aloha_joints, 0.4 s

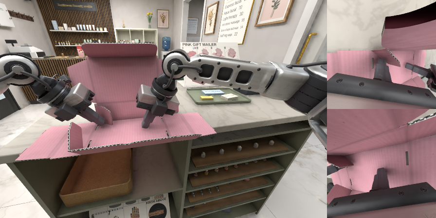R joints 106 33 -89 99 -78 71 -115, 471 -29 897, 21 39 -89, 9 -92 -38, 0. L joints 94 47 -76 98 -77 72 -136, 502 114 906, 25 -52 -81, -20 -85 49, 0. Torso joints 217. Base. Head -12 27. Camera 128 -18 1120, 88 -18 -45, -20 -98 0
[1.642, 0.822, -1.322, 1.706, -1.341, 1.259, -2.372, 0.00, 1.845, 0.574, -1.551, 1.734, -1.365, 1.239, -2.002, 0.00, 0.217, 0.000, 0.000, 0.000, -0.202, 0.468]

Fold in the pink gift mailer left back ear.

[1.665, 0.680, -1.351, 1.566, -1.390, 1.285, -2.365, 0.00, 1.835, 0.568, -1.563, 1.735, -1.376, 1.230, -2.000, 0.00, 0.216, 0.000, 0.000, 0.000, -0.202, 0.468]
